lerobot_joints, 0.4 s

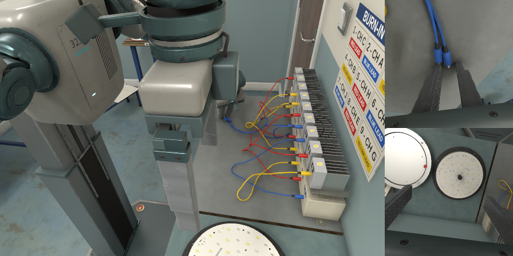R joints -22 132 31 121 -55 73 -135, 463 -330 474, 0 0 -100, 0 100 0, 128. L joints 25 52 -52 112 46 -109 167, 401 422 17, -20 35 -91, -87 -50 0, 25. Torso joints 831. Base. Camera 522 -538 720, -22 75 -62, 97 21 -9
{"right_j1.pos": -22.2, "right_j2.pos": 132.4, "right_j3.pos": 31.2, "right_j4.pos": 120.8, "right_j5.pos": -54.7, "right_j6.pos": 72.9, "right_j7.pos": -134.8, "right_grip.pos": 100, "left_j1.pos": 25.3, "left_j2.pos": 52.3, "left_j3.pos": -52.2, "left_j4.pos": 111.9, "left_j5.pos": 45.9, "left_j6.pos": -109.3, "left_j7.pos": 167.3, "left_grip.pos": 20, "t1.pos": 830.9, "forward.pos": 0.0, "left.pos": 0.0, "turn_left.pos": 0.0}

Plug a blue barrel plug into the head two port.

{"right_j1.pos": -22.2, "right_j2.pos": 132.4, "right_j3.pos": 31.2, "right_j4.pos": 120.8, "right_j5.pos": -54.7, "right_j6.pos": 72.9, "right_j7.pos": -134.8, "right_grip.pos": 100, "left_j1.pos": 27.1, "left_j2.pos": 48.6, "left_j3.pos": -52.7, "left_j4.pos": 110.5, "left_j5.pos": 45.1, "left_j6.pos": -111.6, "left_j7.pos": 168.0, "left_grip.pos": 20, "t1.pos": 830.9, "forward.pos": 0.0, "left.pos": -0.1, "turn_left.pos": 0.0}
